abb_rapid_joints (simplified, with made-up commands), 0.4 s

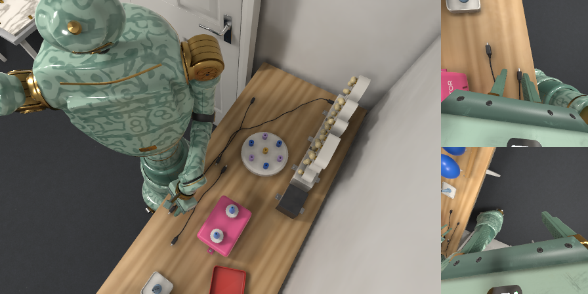R joints -30 142 -1 59 -61 99 131, 470 -544 468, 0 0 -100, 0 -100 0, 110. L joints -2 -3 -19 117 54 -111 -9, 344 38 90, 19 -47 -86, -92 -39 1, 32. Torso joints 421. Base. Camera 582 182 1102, -40 7 -91, 22 98 -2
T_ROB_R: MoveAbsJ [-29.7,141.8,-0.6,59.2,-61.3,98.5,130.9], v10, fine, tool0;
T_ROB_R: g_MoveTo 110.0;
T_ROB_L: MoveAbsJ [-2.5,-2.6,-18.7,116.5,54.5,-110.9,-9.3], v10, fine, tool0;
T_ROB_L: g_MoveTo 31.8;
Set_torso [421.4];
Set_base [0.0,0.0,0.0];

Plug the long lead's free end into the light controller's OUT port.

T_ROB_R: MoveAbsJ [-29.7,141.8,-0.6,59.2,-61.3,98.6,130.8], v10, fine, tool0;
T_ROB_L: MoveAbsJ [1.9,-1.5,-23.6,111.7,53.6,-107.6,-7.4], v80, fine, tool0;
